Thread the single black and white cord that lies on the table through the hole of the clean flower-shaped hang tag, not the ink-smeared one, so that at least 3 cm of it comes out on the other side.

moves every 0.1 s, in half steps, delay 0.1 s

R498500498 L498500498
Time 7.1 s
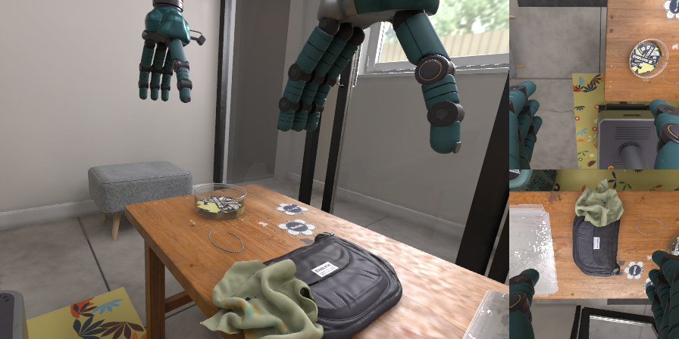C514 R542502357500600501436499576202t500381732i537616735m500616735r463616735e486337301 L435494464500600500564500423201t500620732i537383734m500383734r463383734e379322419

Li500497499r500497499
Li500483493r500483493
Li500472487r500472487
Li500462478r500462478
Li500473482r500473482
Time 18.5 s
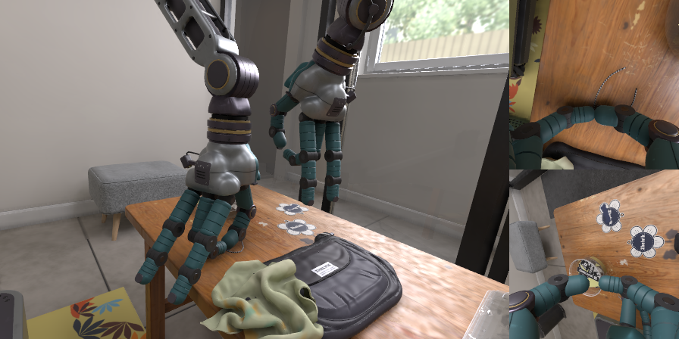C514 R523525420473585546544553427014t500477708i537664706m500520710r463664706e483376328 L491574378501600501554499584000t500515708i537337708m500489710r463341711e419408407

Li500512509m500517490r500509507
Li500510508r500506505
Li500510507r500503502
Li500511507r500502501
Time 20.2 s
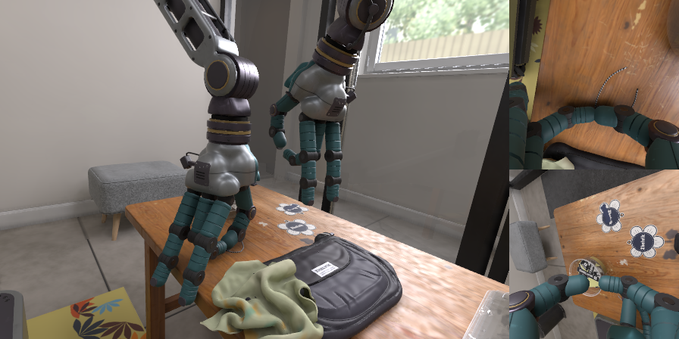C514 R523525420473585546543553427014t500477708i537664706m500520710r463664706e483376328 L491574377501600500554499584000t500514706i537367730m500491709r463364727e419408407

Lr500509505
Lr500510505
Lr500511505
Lr500509505
Lr500510505
Lr500510505
Lr500509504
hold
Lr500510505
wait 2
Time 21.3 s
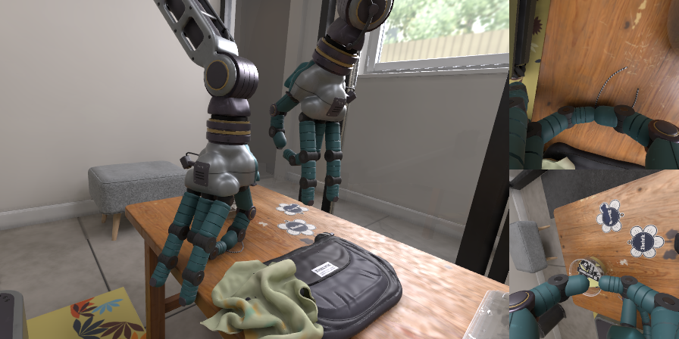C514 R523525420473585546544553427014t500477708i537664706m500520710r463664706e483376328 L491575377500600500554500584000t500514706i537367730m500491709r463366727e419408407

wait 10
L498502502
L498498504
L496484510
R498500502 L497466518e487482521
R497506512 L495446528e481466529
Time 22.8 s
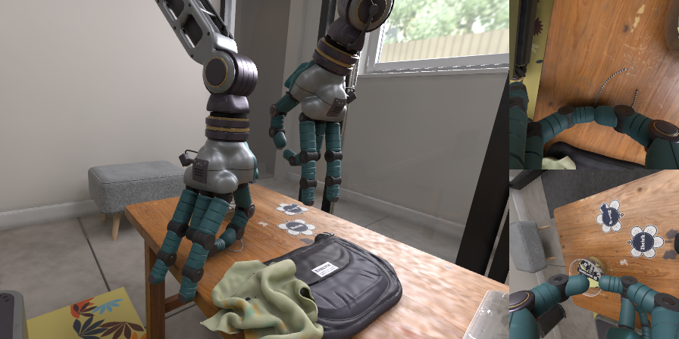C514 R523525420473585546543553427014t500477708i537664706m500520710r463664706e483376328 L490572378500600500554499584000t500513706i537367730m500491709r463368729e419407408

R495516524 L492434536
R492532546 L486432545498496502500
R491542564 L482434555
R489548575 L479444569498496502500
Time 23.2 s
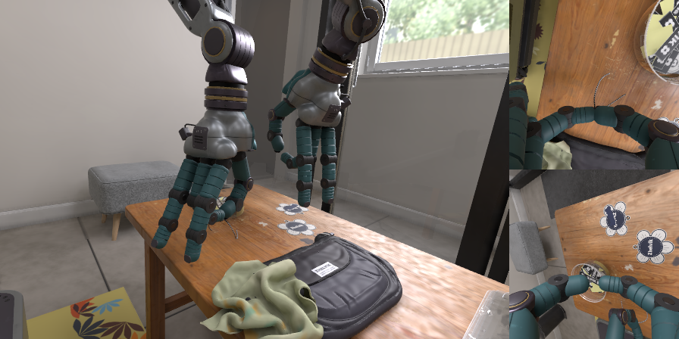C514 R522529428472585545543553427014t500477708i537664706m500520710r463664706e482383332 L488558386501600501553499585000t500513706i537367730m500491709r463375732e414396415

R491546572 L475454577498494502500
R492536554 L472464589500492502500e452484546
R493522534 L468472595500492502500
R499508516 L466474598500492502500
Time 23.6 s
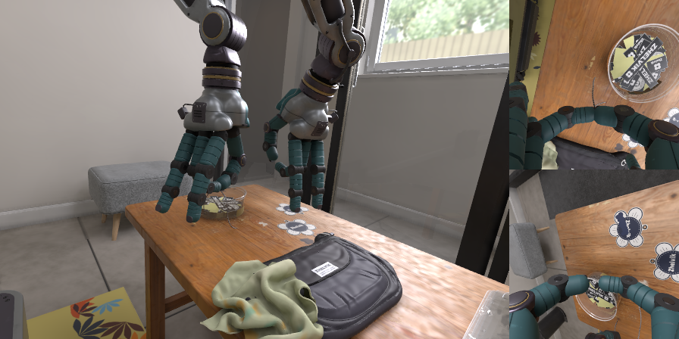C514 R520538441471585544544553427014t500477708i537664706m500520710r463664706e476402340 L483549404501600500550499587000t500513706i537367730m500491709r463375732e404387424

R500504504 L468474599500492502500
L470474597500492502500
L470474597500492500500
L470476597500492500500e451504534
